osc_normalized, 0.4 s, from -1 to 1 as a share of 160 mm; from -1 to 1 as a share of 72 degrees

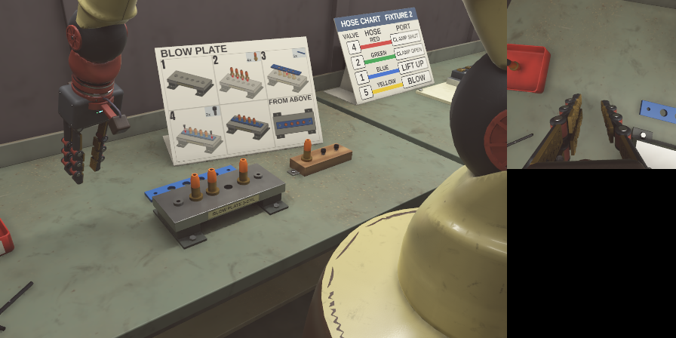R 710 -12 1000, 39 0 -92, -6 -100 -3, 32. Base. Camera 34 384 1392, 51 -71 -49, -81 -58 0

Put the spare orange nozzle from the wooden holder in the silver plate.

[-0.301, -0.539, 0.027, 0.008, 0.008, -0.128, 0.52, 0.000, 0.000, 0.000]
